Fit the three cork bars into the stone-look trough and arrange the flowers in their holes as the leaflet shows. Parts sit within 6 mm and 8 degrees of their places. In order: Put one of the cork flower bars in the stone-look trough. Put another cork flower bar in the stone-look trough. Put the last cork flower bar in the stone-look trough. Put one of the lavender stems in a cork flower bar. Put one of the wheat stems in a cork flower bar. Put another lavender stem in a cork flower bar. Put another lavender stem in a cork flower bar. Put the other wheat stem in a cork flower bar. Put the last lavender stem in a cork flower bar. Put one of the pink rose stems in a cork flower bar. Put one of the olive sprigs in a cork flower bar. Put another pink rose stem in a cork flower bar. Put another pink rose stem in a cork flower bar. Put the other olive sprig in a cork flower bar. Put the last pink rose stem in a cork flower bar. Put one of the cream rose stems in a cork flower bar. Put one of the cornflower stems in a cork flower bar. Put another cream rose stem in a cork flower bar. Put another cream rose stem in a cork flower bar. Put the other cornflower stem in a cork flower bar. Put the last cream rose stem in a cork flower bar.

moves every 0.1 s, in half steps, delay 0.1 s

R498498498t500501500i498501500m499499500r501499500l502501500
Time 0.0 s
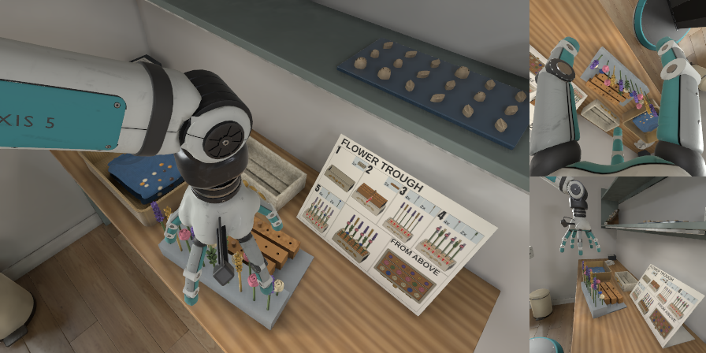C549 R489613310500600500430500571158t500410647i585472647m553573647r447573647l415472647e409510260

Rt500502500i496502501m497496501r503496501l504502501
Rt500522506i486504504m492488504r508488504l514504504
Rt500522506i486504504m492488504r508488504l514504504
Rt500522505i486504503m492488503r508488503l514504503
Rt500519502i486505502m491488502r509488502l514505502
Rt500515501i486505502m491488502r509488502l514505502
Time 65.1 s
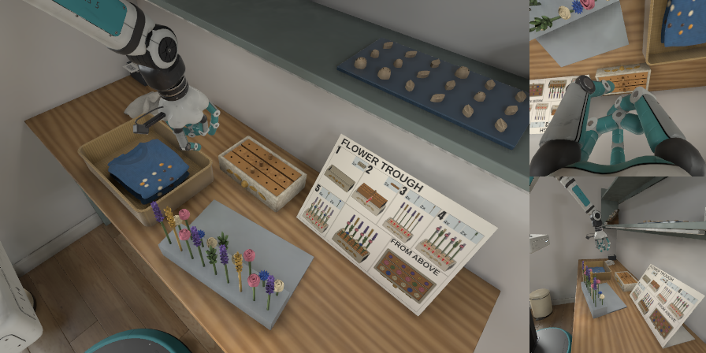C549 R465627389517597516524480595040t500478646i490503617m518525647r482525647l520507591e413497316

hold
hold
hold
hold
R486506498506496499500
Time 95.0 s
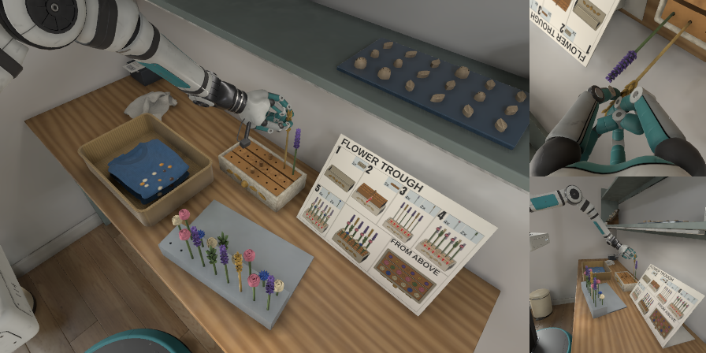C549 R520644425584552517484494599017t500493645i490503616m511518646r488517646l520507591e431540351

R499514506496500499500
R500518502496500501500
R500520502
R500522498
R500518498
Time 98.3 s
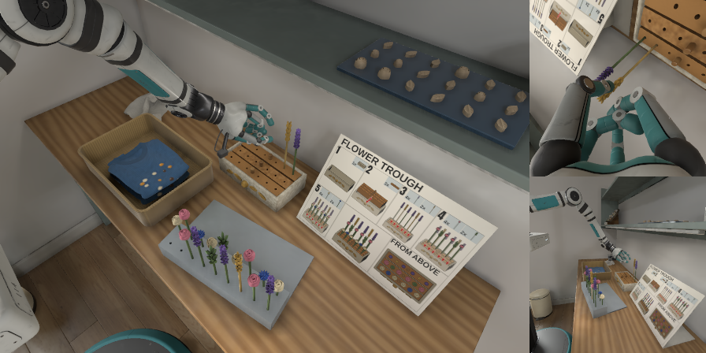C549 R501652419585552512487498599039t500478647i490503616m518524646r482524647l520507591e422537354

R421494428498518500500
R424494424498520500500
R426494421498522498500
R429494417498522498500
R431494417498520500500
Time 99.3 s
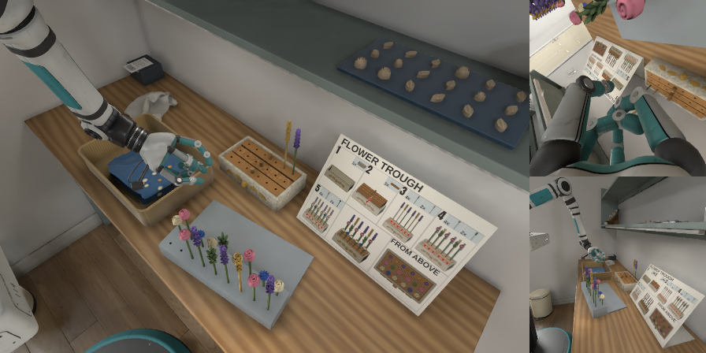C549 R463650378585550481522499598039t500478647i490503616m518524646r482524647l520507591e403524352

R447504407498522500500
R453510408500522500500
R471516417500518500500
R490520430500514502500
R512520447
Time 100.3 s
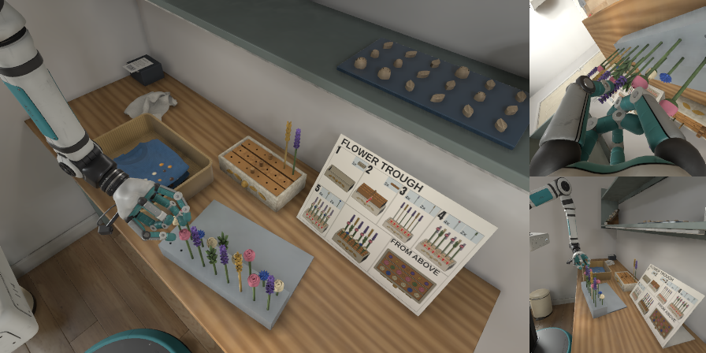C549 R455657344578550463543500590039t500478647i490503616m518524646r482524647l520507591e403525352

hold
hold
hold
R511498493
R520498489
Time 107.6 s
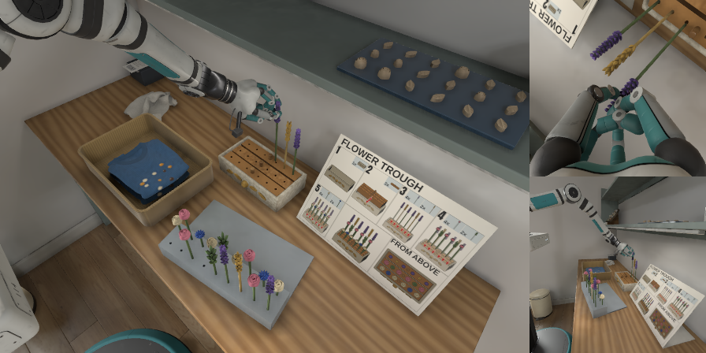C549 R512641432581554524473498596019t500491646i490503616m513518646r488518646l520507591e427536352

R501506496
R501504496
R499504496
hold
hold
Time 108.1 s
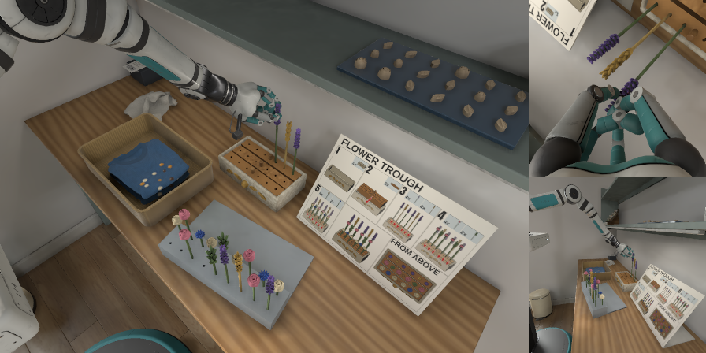C549 R512643432580554524473498596019t500491646i490503616m513518646r488518646l520507591e427538352

hold
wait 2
R504502499
R506506501
R504510501500500502500
R504512499
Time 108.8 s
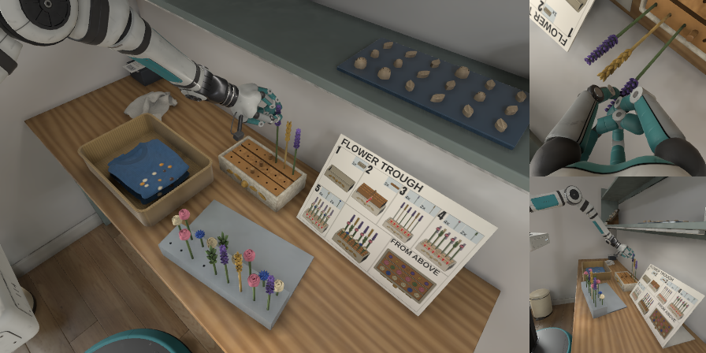C549 R513645433580555524473498596019t500491646i490503616m513518646r488518646l520507591e428539353

R503518496
R500522498
R500520498
R501518496
R501514496
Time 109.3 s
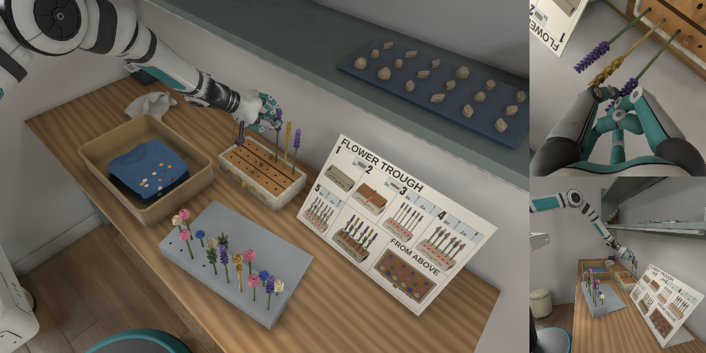C549 R513650433580555524473498596019t500491646i490503616m513518646r488518646l520507591e429543354

R500510498
R501506496
R499504496
hold
hold
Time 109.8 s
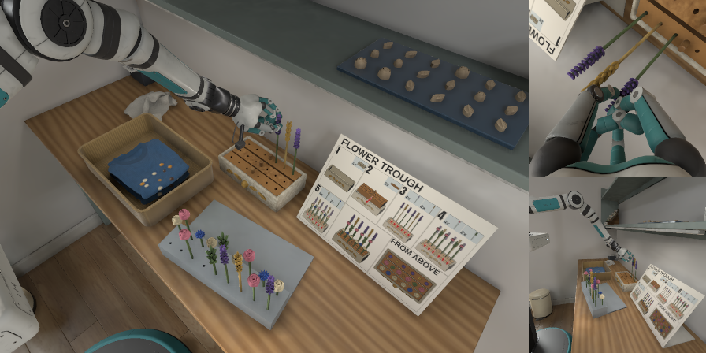C549 R513653433580555524473498596019t500491646i490503616m513518646r488518646l520507591e429545355

hold
Rt500495501m502502500r498502500
hold
Rt500495501
Rt500495501i497501495m501502500r498502500
Rt500495501m502503500r498502500
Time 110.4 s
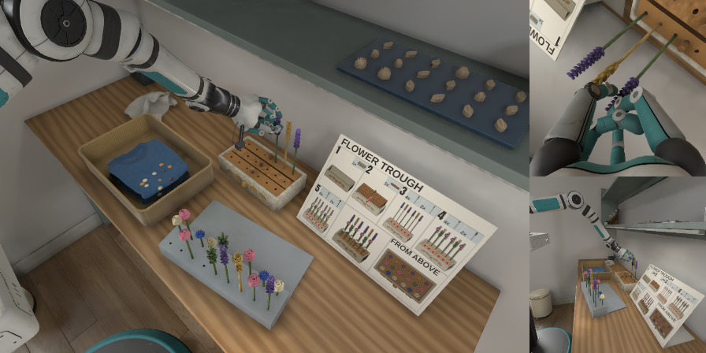C549 R513653433580555524473498596026t500486647i490503616m514520646r486520646l520507591e429545355

Rt500495500r497503500
Rt500495501m503504501r497503501
Rt500495500r498503501
Rt500496500
hold
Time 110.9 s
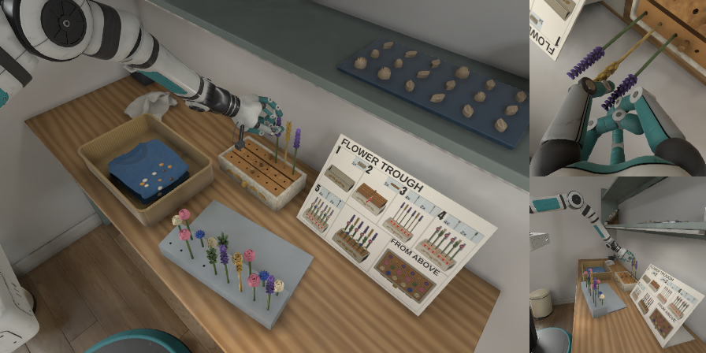C549 R513653433580555524473498596039t500477648i490503616m517524646r482524646l520507591e429545355

Rt500500499
hold
R499498496
R483496492
R467494487
R458494484
R454496481
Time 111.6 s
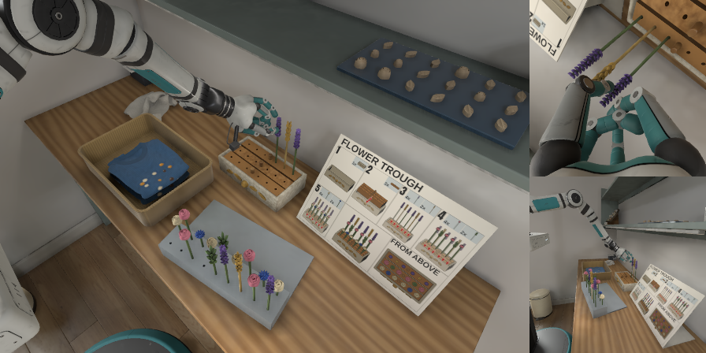C549 R507653431580555524473498596039t500478647i490503616m518524646r482525647l520507591e426542355

R448496466500504502500
R441494449498510500500
R438496428498514500500
R439498417498518500500
R444496409498520498500
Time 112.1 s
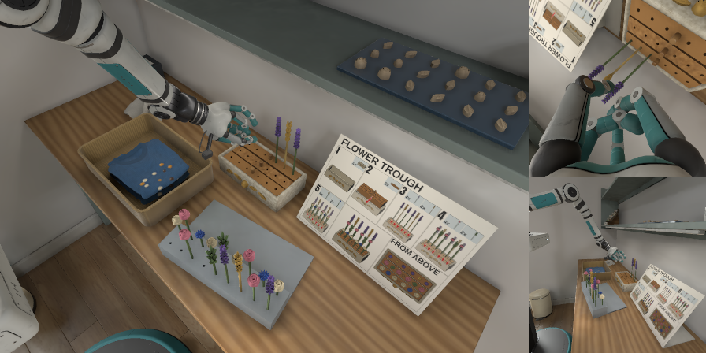C549 R492652418581555517480498598039t500478647i490503616m518524646r482525647l520507591e420534354

R449496406498522498500
R453498404498524498500
R455498403498524498500
R458498401498524498500
R460498399498524498500
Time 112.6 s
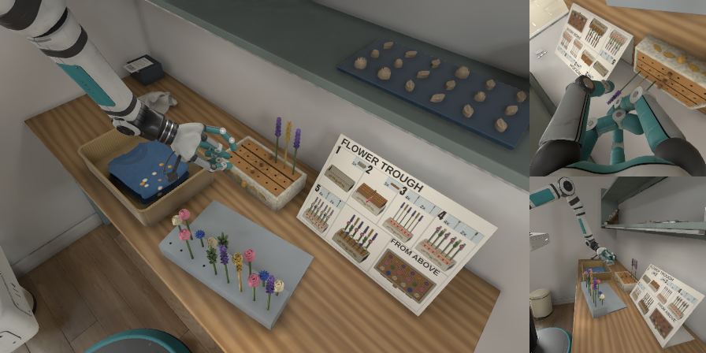C549 R479652392584554500501500600039t500478647i490503616m518524646r482525647l520507591e413526351

R462500400498524498500
R464500400498524498500
R468500398498524498500
R472500397498524498500
R477502396499524496500
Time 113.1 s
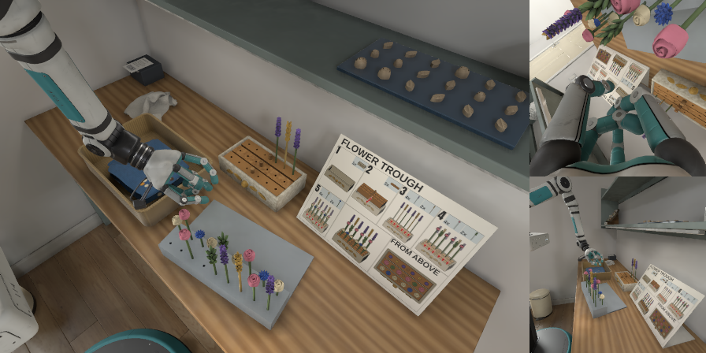C549 R468652364583552481522501598039t500478647i490503616m518524646r482525647l520507591e409522349

R481504396498524498500
R492510402500524498500
R505514412500520498500
R520516434500512500500
R528514460502506500500
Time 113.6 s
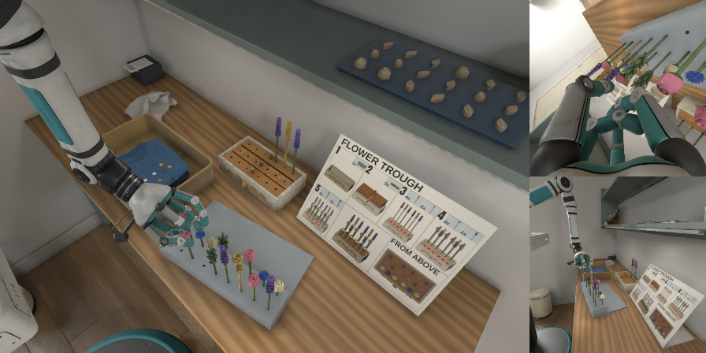C549 R467655337579550464542500591039t500478647i490503616m518524646r482525647l520507591e414523348

R530510474
R527506482
R518502490
hold
hold
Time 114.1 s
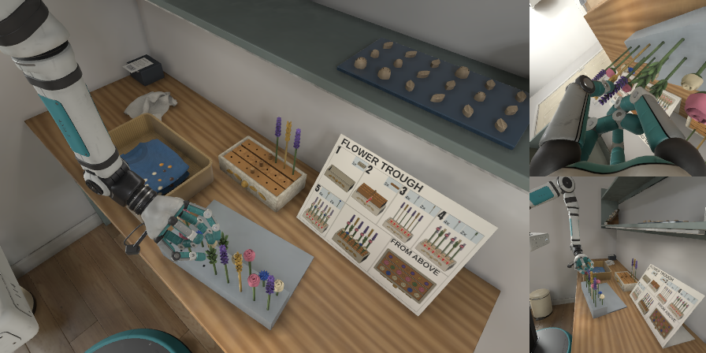C549 R473657333578550463543500590039t500478647i490503616m518524646r482525647l520507591e419524347

hold
hold
R509498491
R518498488
R524498485
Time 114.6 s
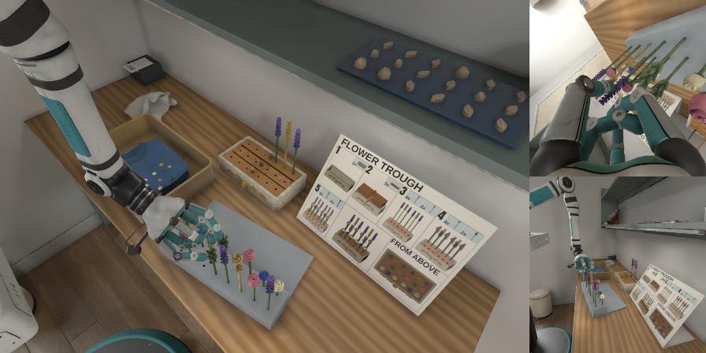C549 R474657333579550463542500591039t500478647i490503616m518524646r482525647l520507591e420524347

R524498485498500502500
R520498487
R518498490
R513498492
R509498493
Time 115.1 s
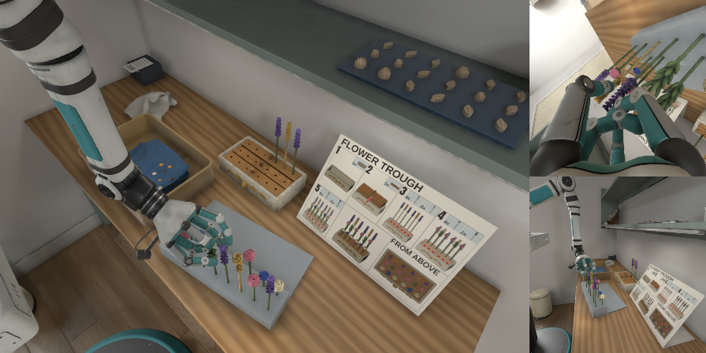C549 R480656330578550463542501591039t500478647i490503616m518524646r482525647l520507591e426524344

R505498495
hold
hold
Rt500503501m498498500r501498500
Rt500504500
Rt500505500m498497500r502497500
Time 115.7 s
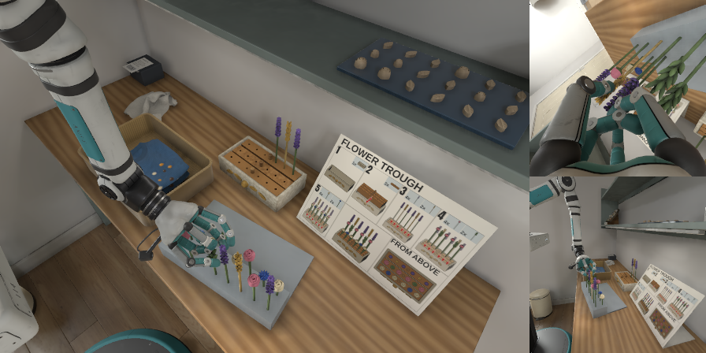C549 R480656329578550463542501591036t500480647i490503616m516523647r483524647l520507591e426524343

Rt500505499m498496499r502497499
Rt500505499m498496499r503496499
Rt500505499m497496499
Rt500505499m497497499r502497499
Rt500505499m497497499r502497499
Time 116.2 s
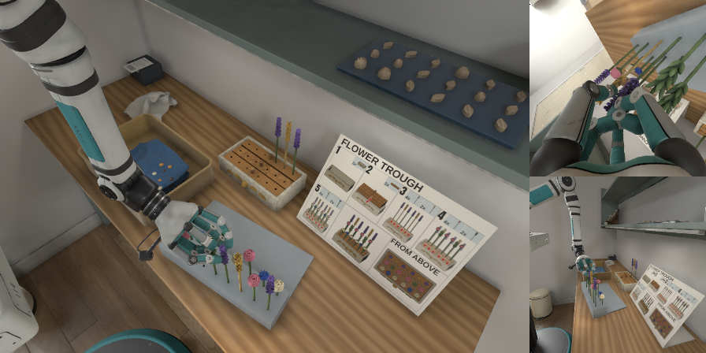C549 R480656329578550463542501591023t500488646i490503616m513518645r486519646l520507591e426524343

Rt500506498m497496499r502497499
Rt500506498r502497499
Rt500507497m498495498r502497499
Rt500509495
Rt500508495
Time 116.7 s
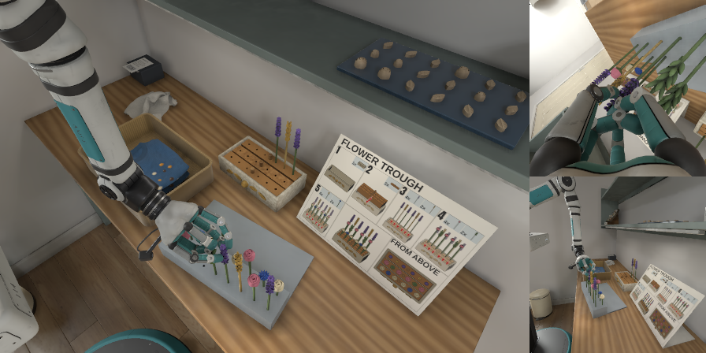C549 R480656329578550463542501591020t500491646i490503616m512518646r487518646l520507591e426524343

R500498498r503496498
R500492498t500507496
R500478498
R498464498
R499454496
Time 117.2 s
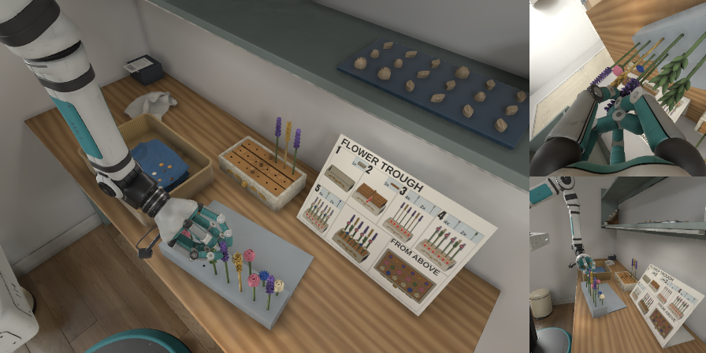C549 R480652330578550463542501591019t500492645i490503616m511518646r487519646l520507591e424520341

R501452496
R500452498
R500448502498500500500
R494434511492496497500
R493420523488492496500
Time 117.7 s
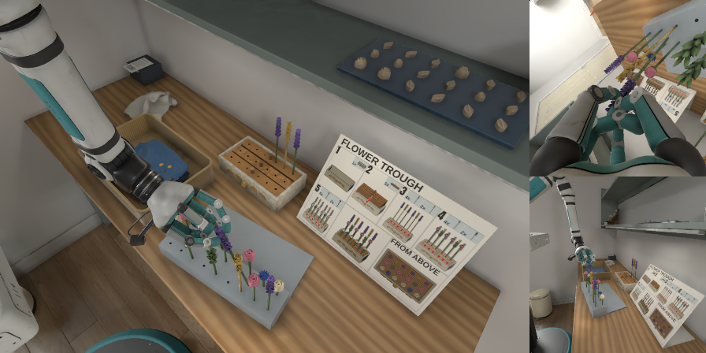C549 R480637331579549463541503591015t500494644i490503616m511514644r487519646l520507591e418508331

R495414538489490494500t500503498
R501414549491488493500m498498499r503495497
R509422564495484491500
R516434575501482490500m498497498
R520450584505482495500
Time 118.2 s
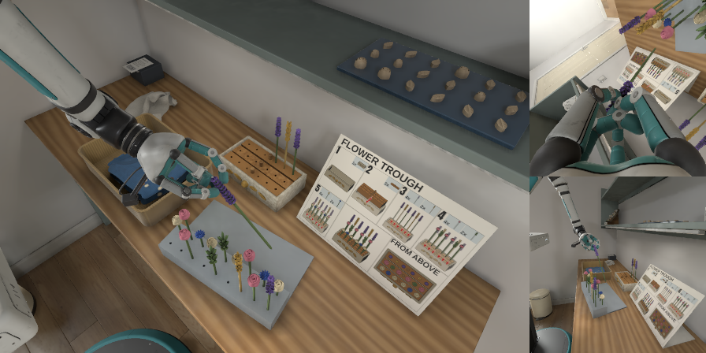C549 R481615347586542471529506596014t500494644i490503616m510512643r487519646l520507591e408499322

R521466592506480499500
R519480596508478503500
R518492598507478505500
R518502598505478505500
R518508598503478505500
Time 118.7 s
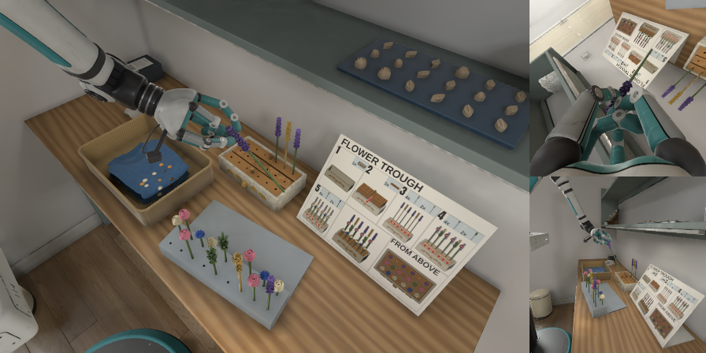C549 R486611373589544489512501599013t500494644i490503616m509512643r487519646l520507591e408500324

R518514598504478503500
R521518596504478503500
R521522596503476505500
R521526594501476504500
R523528594502478502500
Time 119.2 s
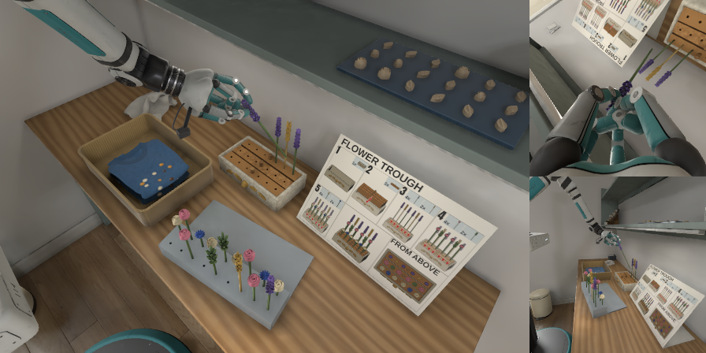C549 R492616401588548508491499600013t500494644i490503616m509512643r487519646l520507591e412507334

R523532592502480502500
R523534590502480502500
R525534591502480502500
R528534587499482504500
R529534579497486506500
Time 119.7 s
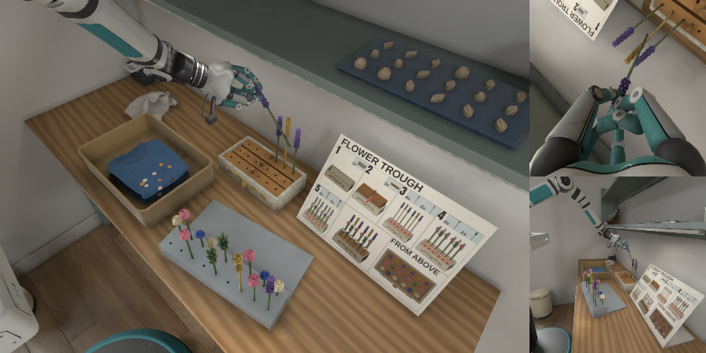C549 R499625428584549524473499596013t500495644i490503616m509511642r488520646l520507591e417521345

R526528560499490506500t500502499m499499499r502493497
R518522541499492506500r501491496
R511522520499496506500m499498499r501493497
R505526507
R502528502m498497498
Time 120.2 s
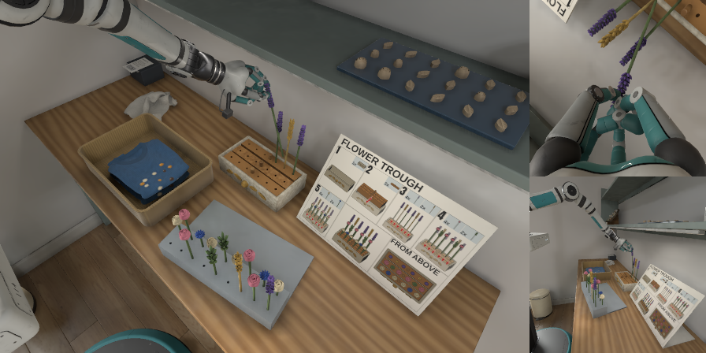C549 R504634442579555527467500595014t500494644i490503616m509510642r487521646l520507591e422535353

R500526498502498500500
R499514496
Rt500502499
R501498496
hold
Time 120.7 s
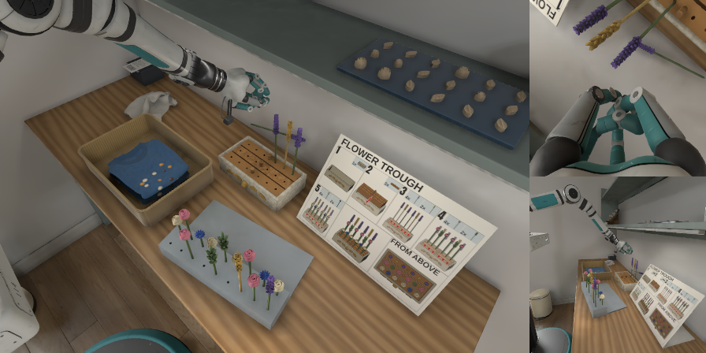C549 R504638442579555528467499594007t500496643i490503616m507508640r488515644l520507591e423537354

hold
hold
hold
hold
hold
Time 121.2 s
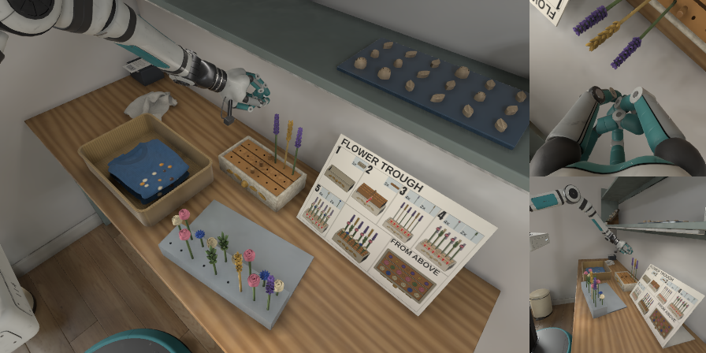C549 R504638442579555528467499594007t500496643i490503616m507508640r488515644l520507591e423537354

hold
hold
hold
R497502493506504503500
R491508491513510508500
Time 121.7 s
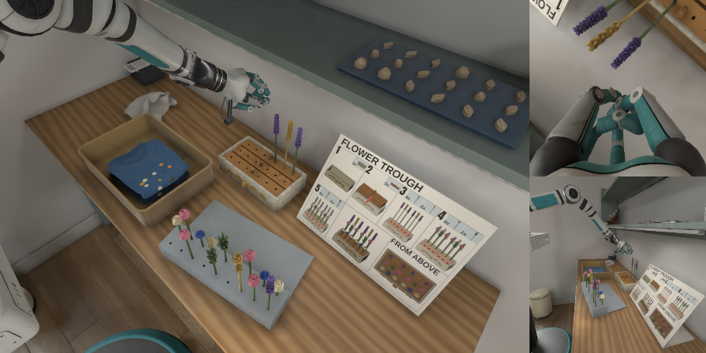C549 R504639442579555528468497595007t500496643i490503616m507508640r488515644l520507591e423537354

R486512488518518513500
R484516484522522517500
R482518483525524520500
R484518484526526518500
R486516486526526518500
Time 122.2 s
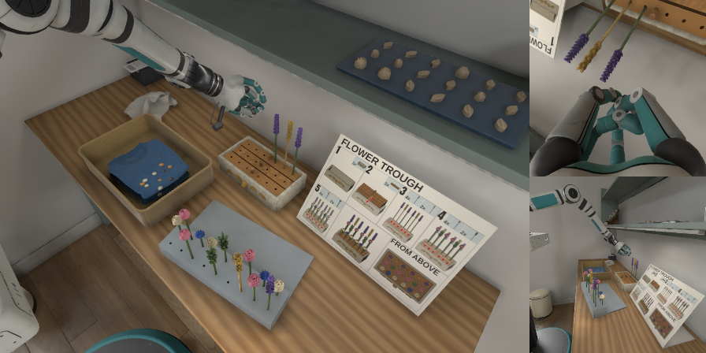C549 R500643439576560525487476596007t500496643i490503616m507508640r488515644l520507591e422536354

R486516488526526518500
R487514490524526518500
R487516490524528518500
R489514490524528518500
R489512492524528518500
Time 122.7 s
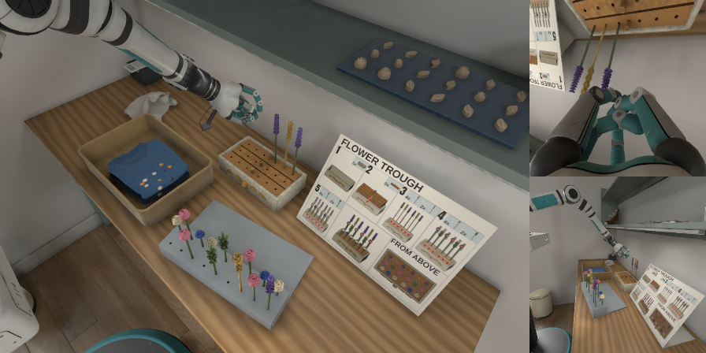C549 R496649436571568521521452586007t500496643i490503616m507508640r488515644l520507590e422537354

R491512493526528516500
R491512495526528516500
R491512495524528516500
R492510497524528514500
R492510497524528514500
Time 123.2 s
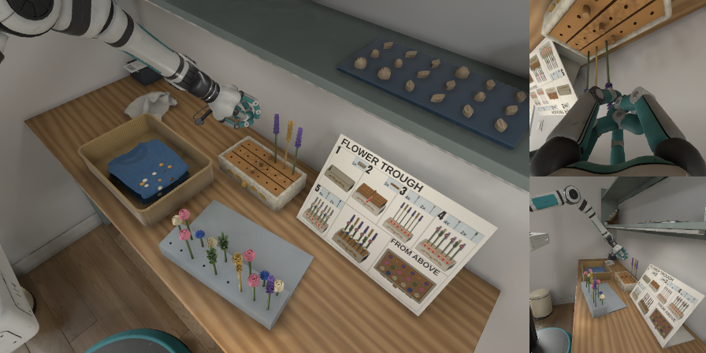C549 R493653436566573519549439562007t500496643i490503616m507508640r488515644l520507590e422538355

R492510499524528514500
R494510499524528514500
R494510499524528514500
R494508501524530514500
R496508501524530514500
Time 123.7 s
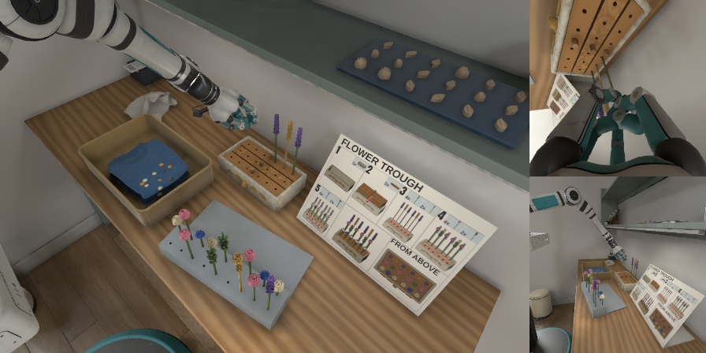C549 R491656437561577519571436530007t500496643i490503616m507508640r488515644l520507590e422539355

R496510501524530514500
R496510501522530513500
R495508503523528511500
R497508506525528512500
R497510506524530514500
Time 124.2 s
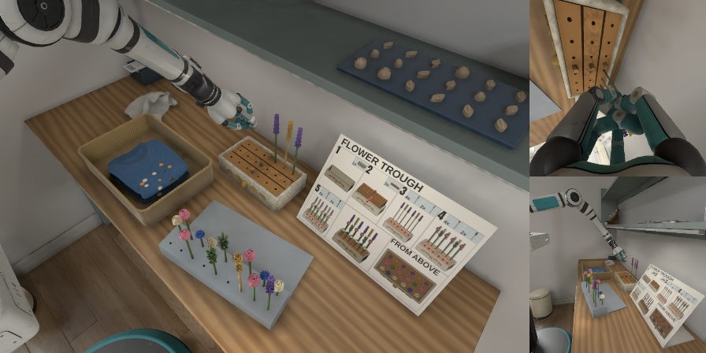C549 R490660438558579519581441498007t500496643i490503616m507508640r488515644l520507590e423541356

R497508506524530514500
R497508506525530512500
R499510506522530513500
R499510508522530513500
R501508508522530513500
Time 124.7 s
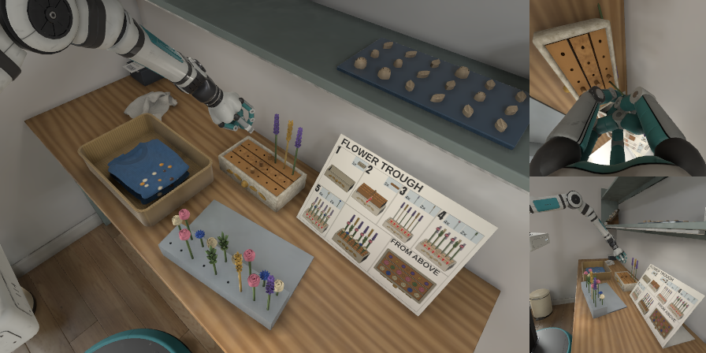C549 R490663441553582522581459458007t500496643i490503616m507508640r488515644l520507590e424545357

R501508508522530513500
R501510510522530513500
R500510512522530513500
R503510510522530515500
R502510512522530515500
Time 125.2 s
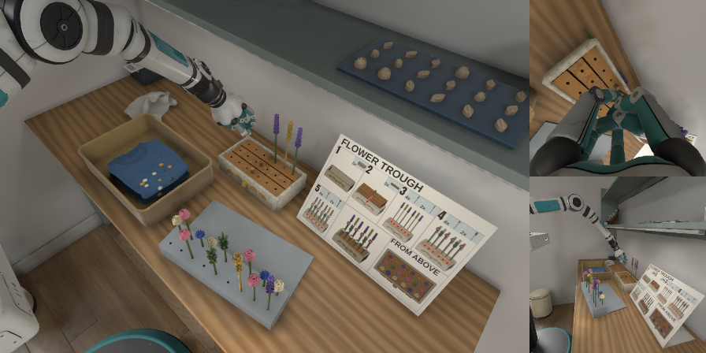C549 R490666445549584524570478432007t500496643i490503616m507508640r488515644l521507590e425548358

R502510512522530515500
R502510514522530515500
R504510515522530515500
R504510515520530517500
R504510515518528517500
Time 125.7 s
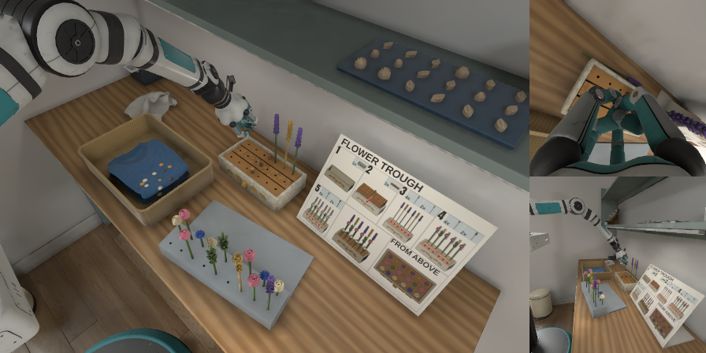C549 R490670449544586527548504412007t500496643i490503616m507508640r488515644l520507590e427554358

R502506512514522512500
R501504506509514507500
R502500502505508505500
hold
hold
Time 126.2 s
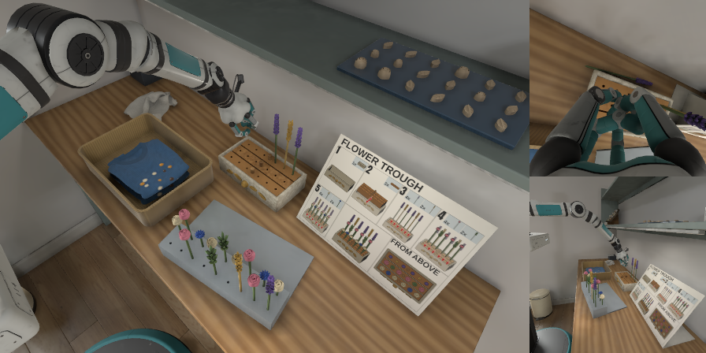C549 R491672452541587529532516407007t500496643i490503616m507508640r488515644l521507590e428559359

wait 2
Rt500495501m499500501r502498500
hold
Rt500495501r502498500
Rt500495501m500501501r502498500
Rt500495501m500501501r502498500
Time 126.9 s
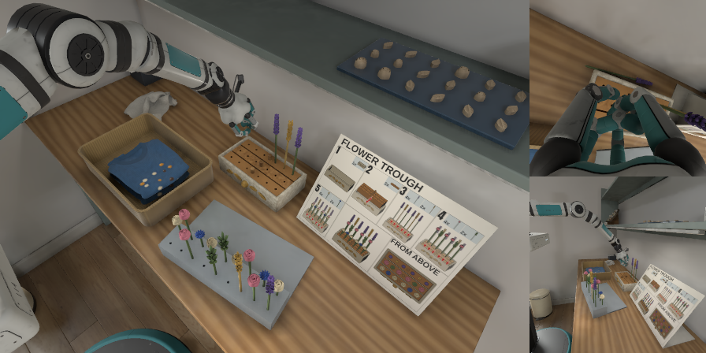C549 R491672452541587529533516407009t500490644i490503616m507509642r491513644l520507590e428559359

Rt500495501m501501502r502498500
Rt500495500
Rt500495501m501501502r500499501
Rt500495501m501502502r500500501
Rt500495500r499501501
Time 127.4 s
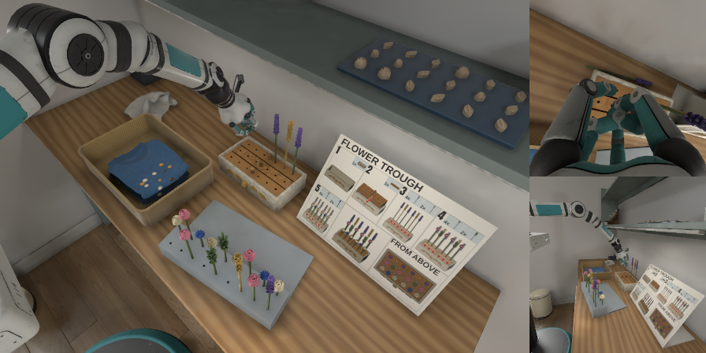C549 R491672452541587529533516407013t500483645i490503616m508510644r492511645l521507590e428559359

Rt500495500m501502501r499501501
Rt500495500m501502501
R499496496500498498500t500495500m501502501r499501501
R497492495501494496500t500495500
R493488495503486492500t500495500
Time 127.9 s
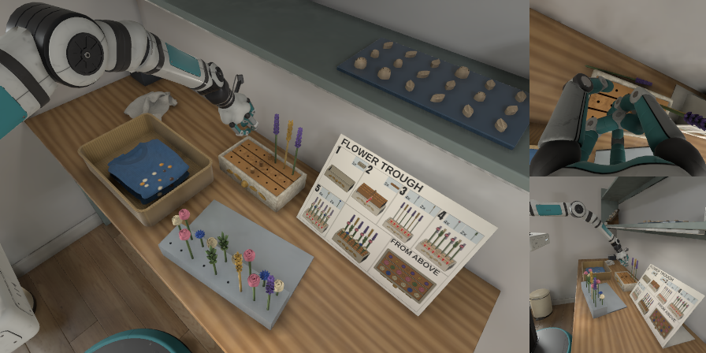C549 R491672452541586530535515407022t500474645i490503616m509513646r491513646l521507590e428558359

R487482494504478488500t500495500
R481478491502472486500t500495500
R479478491500468486500t500495500
R477478491500468488500t500496500
R477480491499470490500t500495500
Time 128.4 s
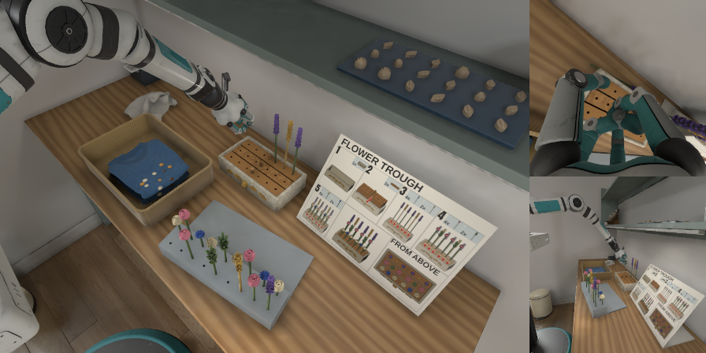C549 R487667451542581541557511419027t500467645i490503616m509513646r491513646l521507590e427549357

R477480491499470490500
R477482489497470490500t500496500
R477482489497472492500t500496501
R479484489497472492500
R480484487495474491500t500498501
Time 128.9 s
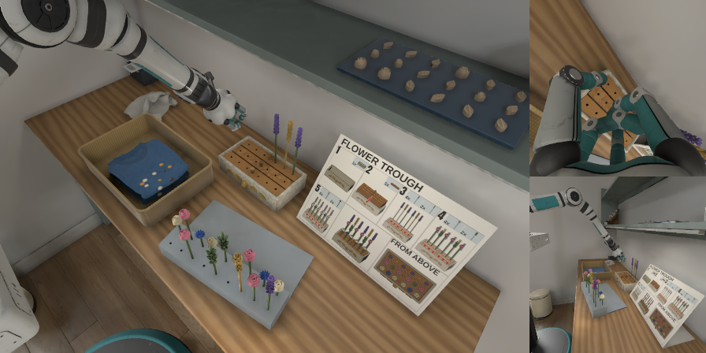C549 R480662450537578550578504438031t500461646i490503616m509513646r491513646l521507590e426541354

R478486487495474493500
R477486489495474493500
R480488487495474493500
R480486487495476493500
R478486485493476493500
